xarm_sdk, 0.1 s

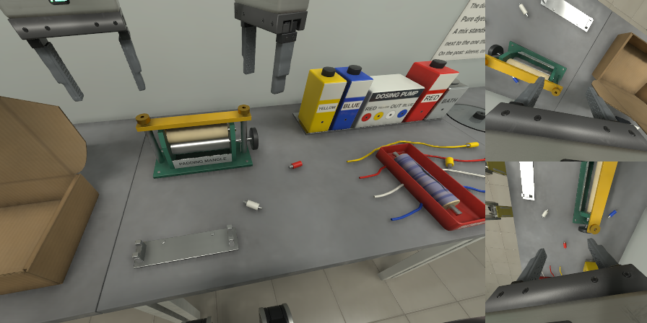R 450 -92 267, 0 0 -100, 93 37 0, 80. L 442 157 266, 0 0 -100, -26 96 0, 80. Base. Head -8 46. Camera 120 -11 401, 69 -10 -72, -14 -99 0
right.set_servo_cartesian([449.9, -91.5, 266.6, 179.8, 0.0, 111.5])
right.set_gripper_position(616)
left.set_servo_cartesian([441.8, 157.1, 266.3, 179.9, -0.2, -164.7])
left.set_gripper_position(621)
base.move(0.0, 0.0, 0.0)
head.move(-7.9, 46.0)

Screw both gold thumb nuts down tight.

finish()
